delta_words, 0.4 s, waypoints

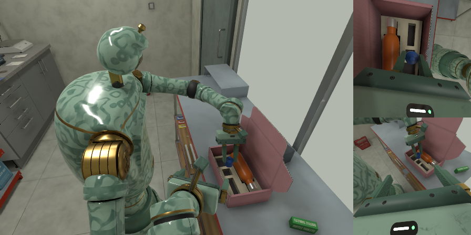R 56 442 320, 35 52 78, 93 -8 -36, 110. L 197 613 535, -1 92 -40, -100 -2 -2, 32. Base. Camera 722, -2 59 81, 100 4 0

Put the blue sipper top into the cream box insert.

R away 1 L right 3 down 27 tipaway 0 close 32 B500500500
